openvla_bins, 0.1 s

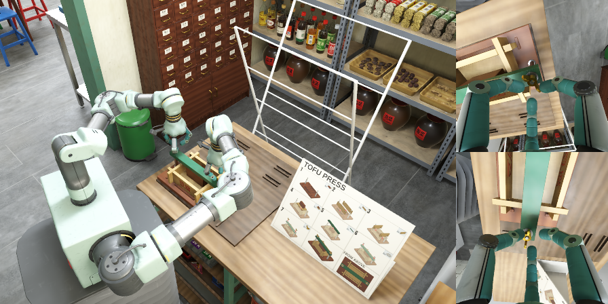R -30 89 1464, 0 72 69, 91 -28 30, 29, tips 0 -22 146, 19 11 147, -19 11 147. L -210 -23 1598, 0 72 69, -86 -36 36, 27, tips 0 22 133, 19 -11 133, -19 -11 133. Base. Camera 1243, 1 -72 -69

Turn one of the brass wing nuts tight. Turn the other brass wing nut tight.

130 129 128 127 157 156 51 128 128 128 128 128 128 128 128 128 129 130 128 128 158 157 49 128 128 128 128 128 128 128 128 128 128 128 128
